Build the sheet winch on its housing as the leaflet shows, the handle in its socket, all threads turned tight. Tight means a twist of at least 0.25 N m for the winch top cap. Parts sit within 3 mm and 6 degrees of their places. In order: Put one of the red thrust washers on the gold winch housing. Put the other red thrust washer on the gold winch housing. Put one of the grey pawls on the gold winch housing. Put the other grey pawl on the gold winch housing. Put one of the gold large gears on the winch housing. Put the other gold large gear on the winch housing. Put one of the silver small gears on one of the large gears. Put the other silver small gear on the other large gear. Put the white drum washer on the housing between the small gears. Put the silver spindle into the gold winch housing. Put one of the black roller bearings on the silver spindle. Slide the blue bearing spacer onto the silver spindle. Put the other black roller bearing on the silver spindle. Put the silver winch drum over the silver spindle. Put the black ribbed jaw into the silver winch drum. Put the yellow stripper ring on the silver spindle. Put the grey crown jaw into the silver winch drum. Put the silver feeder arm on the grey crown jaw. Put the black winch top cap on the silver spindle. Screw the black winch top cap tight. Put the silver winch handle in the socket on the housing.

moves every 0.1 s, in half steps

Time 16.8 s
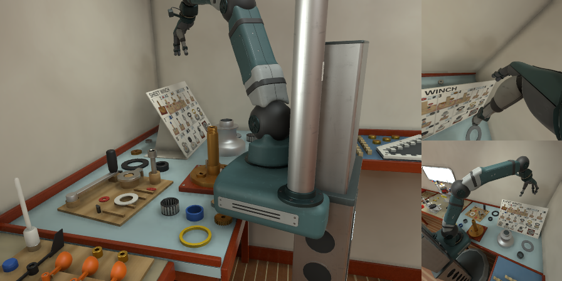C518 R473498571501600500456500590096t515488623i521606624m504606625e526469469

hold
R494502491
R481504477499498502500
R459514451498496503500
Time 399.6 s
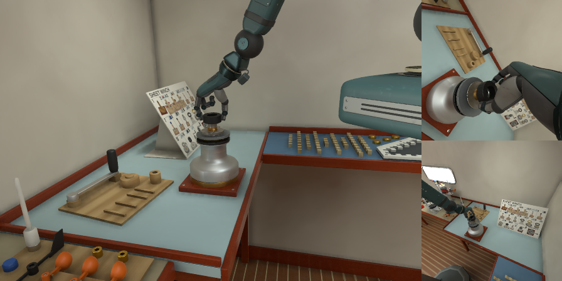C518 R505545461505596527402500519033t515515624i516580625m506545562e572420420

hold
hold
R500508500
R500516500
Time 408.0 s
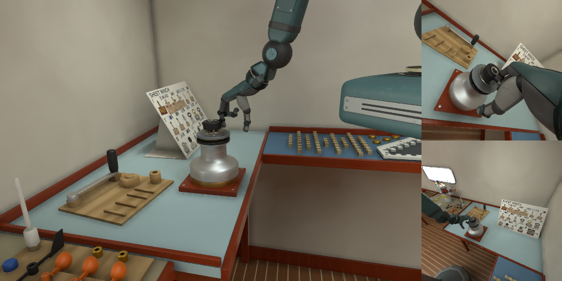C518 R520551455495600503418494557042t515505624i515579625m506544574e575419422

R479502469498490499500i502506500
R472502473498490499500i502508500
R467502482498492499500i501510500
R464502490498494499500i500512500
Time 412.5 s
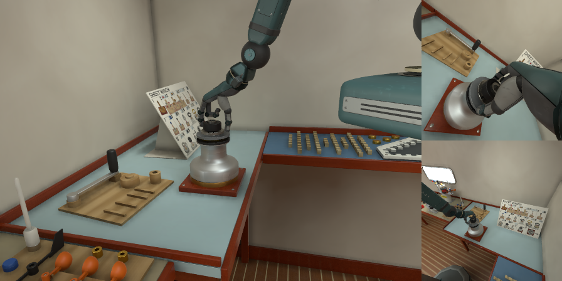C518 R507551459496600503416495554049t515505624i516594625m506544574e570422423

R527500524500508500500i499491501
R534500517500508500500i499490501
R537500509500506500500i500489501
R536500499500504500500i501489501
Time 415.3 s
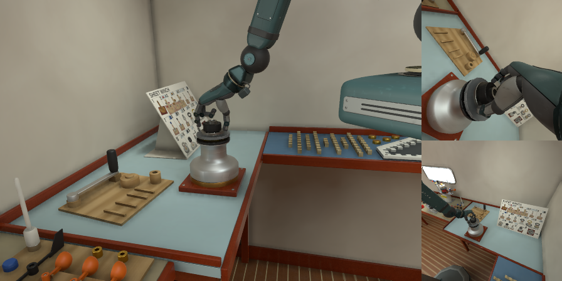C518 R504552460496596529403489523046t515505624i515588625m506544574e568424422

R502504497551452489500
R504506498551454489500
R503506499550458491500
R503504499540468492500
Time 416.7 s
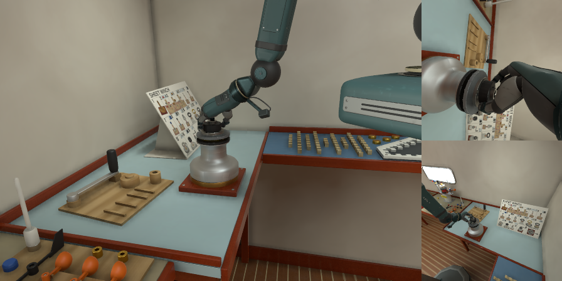C518 R504552461484572568403500477034t515513624i515579625m506544573e564427422

Rt501522497i502478496m500500497
Rt501524496i502476495m500500497
Rm500500497
Ri503476495m500500497
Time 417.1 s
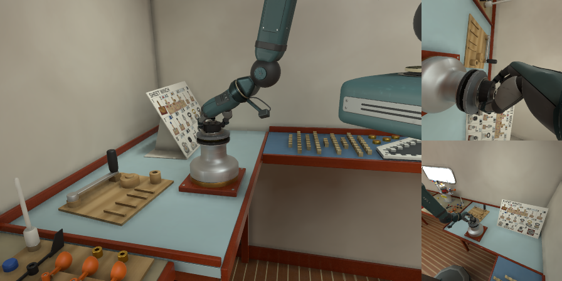C518 R504552461484572568403500477032t515514624i514578625m506544569e564427422

Rm500500497
R500498500497502501500
R500498500488508497500m500500497
R499496502475516494500
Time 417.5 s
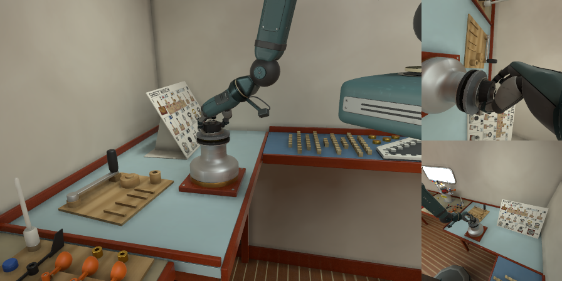C518 R504552461486574565402500479032t515514624i515578625m506544566e564427422

R497496505464526494500t502523496m500500497
R496496507457534497500
R497496508456540499500
R497496508458542500500
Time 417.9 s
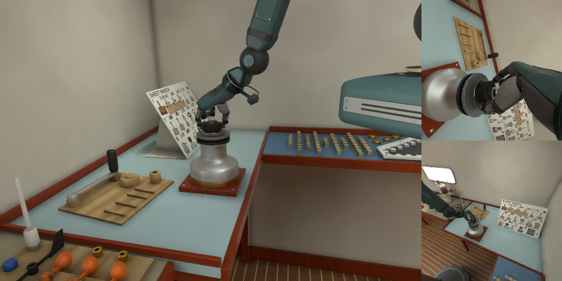C518 R504552462500590543400499502032t514514624i516578625m506544563e567424422

R500498507460544504500
R500498507463546507500
R500498507463548510500
R503500507467548512500
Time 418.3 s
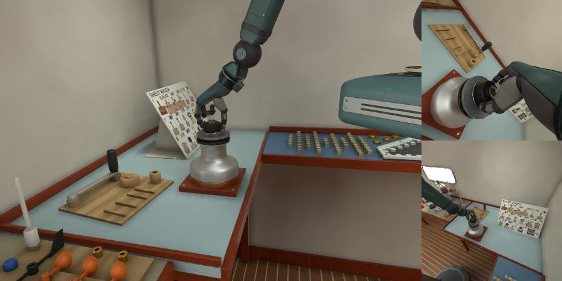C518 R504552462505599515406499534032t513514624i516578625m506544563e568424423

R503500507470548514500t505523496m500501499
R504500505471548517500
R506500506471550520500
R507502504474548524500
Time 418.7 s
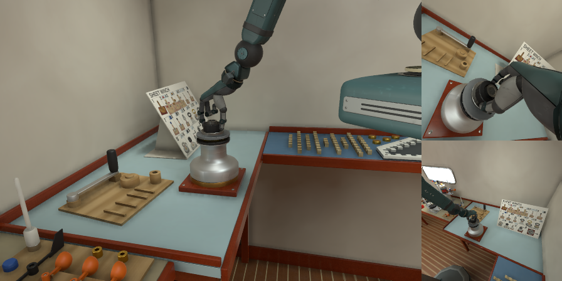C518 R504552462494600494424500565033t514514624i516578625m506545562e569424425

R508502503476548527500
R506502501478546529500
R507504500478546531500
R507504500478544536500
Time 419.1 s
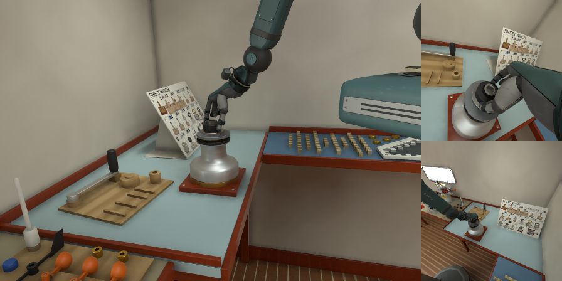C518 R505552462470594483449500586033t514514624i516578625m506545562e570425426

R508506498482542541500
R510506499484536542500t506523496
R508506498489530538500
R506504499491522530500
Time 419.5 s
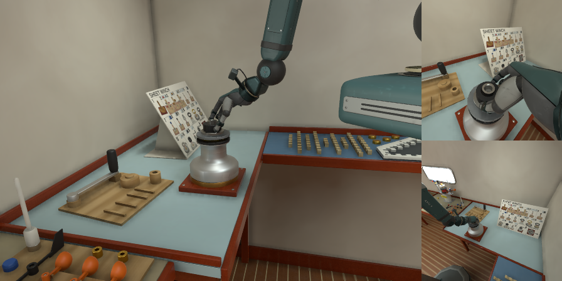C518 R505552462441579484474500596032t514515624i516578625m506545562e567428429

R503502499496512518500
hold
hold
Rt506521496i501477495
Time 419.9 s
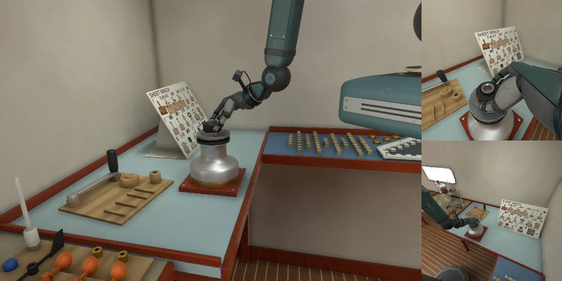C518 R505552462434574486479500598032t513515624i516578625m506545562e566430430

Rt503510499i500489499
Rt500499500i501500500
Rt500497500i501502500
Rt500496500i501504500
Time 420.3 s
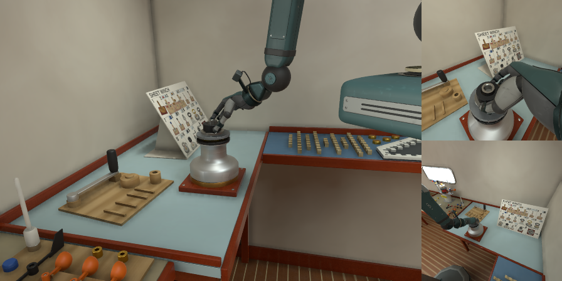C518 R505552462434574486479500598036t513513624i516581625m506545562e566430430

Rt501493500i500506500m500499503
R502500501i499506500m500498507
Rt501497500i499503500m500499509
Ri499500500
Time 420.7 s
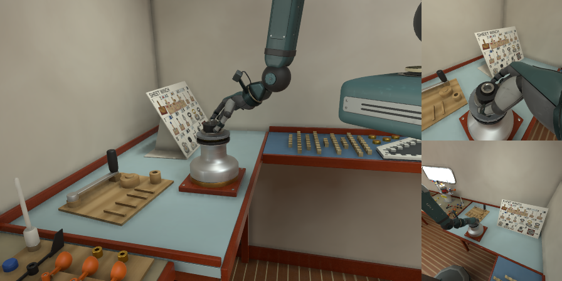C518 R505552462434574486479500598043t514507624i515587626m506543570e566430430

R498498499503494492500t501500500m500501505
R496496500505486480500m500500503
R493492500512474465500
R491492499520456449500
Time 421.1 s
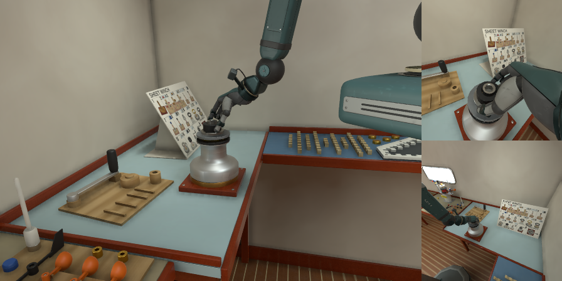C518 R505552462451586483466499594043t515507624i515586626m506543574e568427428

R488492500527444444500
R489494498532436449500
R490496496535432455500
R491498495539428460500
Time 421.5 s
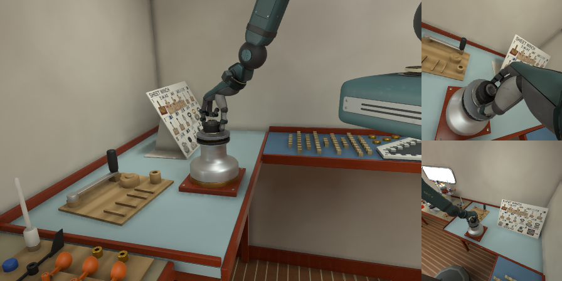C518 R505551462492599492426499568043t515507624i515586626m506543574e570424425

R493498493542426467500
R495500490545428473500
R497500489549428481500
R500502488555430487500
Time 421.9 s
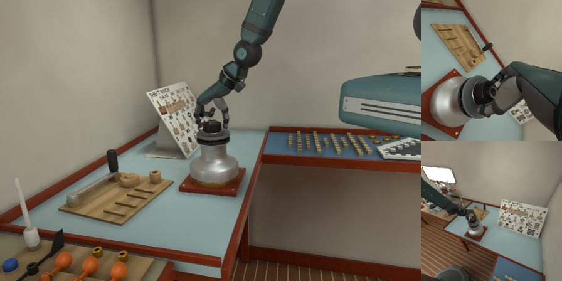C518 R504551462505596526402499521043t515507624i515586626m506543574e568424423

R502504489560434495500
R505506489564440499500
R506506490557452502500
R507506493545468504500t500501500
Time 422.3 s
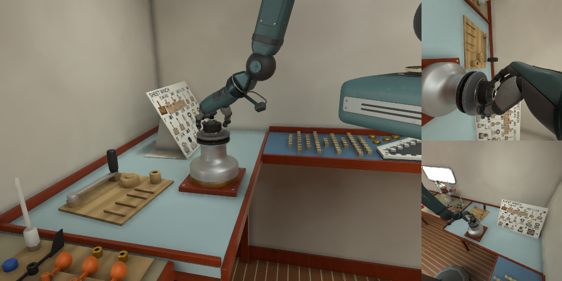C518 R505552461488577562402500482043t515507624i515586626m506543574e566425422

R503504495526482504500t500505500i500496500
hold
R500500500502498501500t500505500i500496500
Rt500504500i500495500
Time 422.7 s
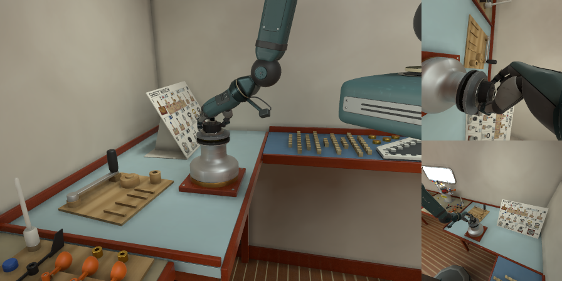C518 R505552461483572567403500476036t515512624i515582626m506543574e564427422

R502500501500500500500
Rt500498500i500495500
Rt500504500
Rt500513499i501487498m500500498
Rt501522497i502479496m500500497
Rt502522496i503478495m500500497
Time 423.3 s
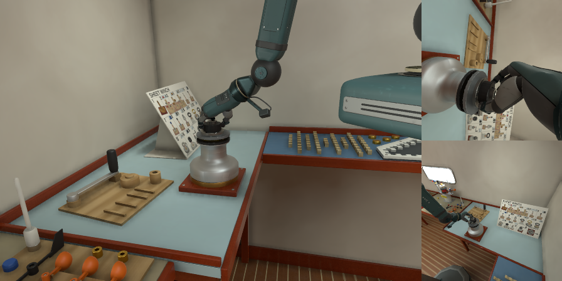C518 R505552461484572568403500477032t515514624i515579625m506543572e564427422

Rt502523496i503476495m500500497
Rm500500497
R500500500m500500497
Rm500500497
hold
R499500502492504497500m500500497
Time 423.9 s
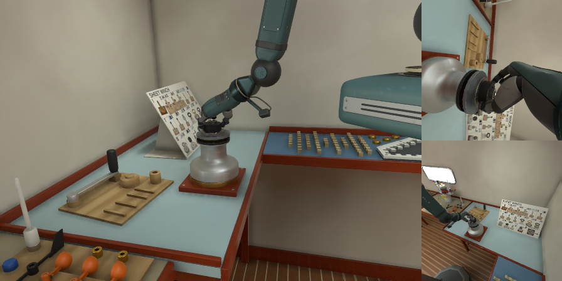C518 R505552461484572567403500477032t516515624i515578625m506543567e564427422

R498498503482512496500
R497498505470522496500
R496496507460532496500m500501498
R496496510455538496500
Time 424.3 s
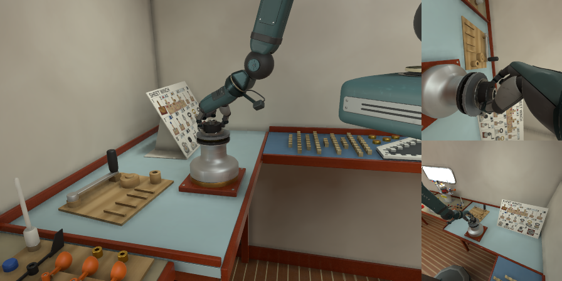C518 R504552461494584553400499491032t513514624i516578625m506544564e566425421

R498496511456542499500
R500496512458544503500t506524496i501478496m500501499
R502498513462546505500t509525496
R503498514464548508500
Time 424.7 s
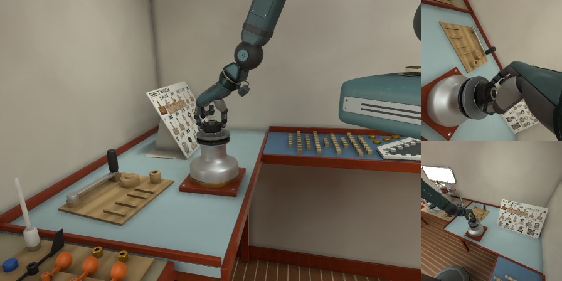C518 R504552461505597526402499521033t508513624i516577625m506545563e568424422

R506498513466550510500t514525496
R508500514467550512500
R510500518469552516500
R512502519470552519500
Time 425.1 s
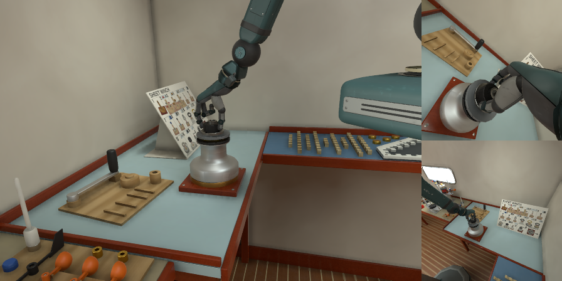C518 R503551460500600501415499553030t516516625i518576625m506545562e569424423

R516502519473552521500
R517502518474552524500
R518504516474550526500t502520496
R523504516477550530500
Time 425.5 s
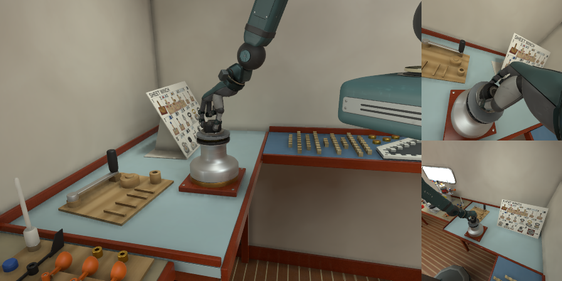C518 R503551460481597485438500579028t518518624i518576626m506545562e569424425

R526504516479548534500
R527506514480546537500t498519496i499479495
R529506513480544540500
R532506513483538539500
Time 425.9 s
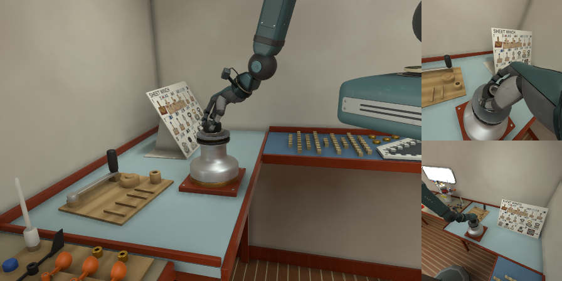C518 R502552460451585482465500594025t516521624i520575626m506545562e567426427

R532506513488530535500
R530504512492520524500
R525502509
hold
